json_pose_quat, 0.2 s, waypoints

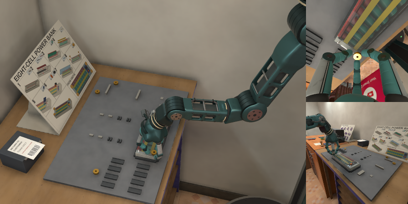R 500 182 59, 0 0 -100, -98 -20 0, 27, tips 0 -22 153, 19 11 152, -19 11 153. Base. Camera 182 1149 1267, 23 -69 -68, -95 -31 0
{"arm": {"position": [0.500, 0.182, 0.059], "rotation": [0.000, -0.775, 0.632, 0.001], "gripper": 0.027, "thumb": [0.000, -0.022, 0.153], "index": [0.019, 0.011, 0.152], "middle": [-0.019, 0.011, 0.153]}, "base": [0.000, 0.000, 0.000]}

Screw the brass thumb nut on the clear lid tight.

{"arm": {"rotation": [0.000, -0.773, 0.634, 0.001], "thumb": [0.000, -0.021, 0.153], "index": [0.018, 0.011, 0.152], "middle": [-0.017, 0.010, 0.152]}}
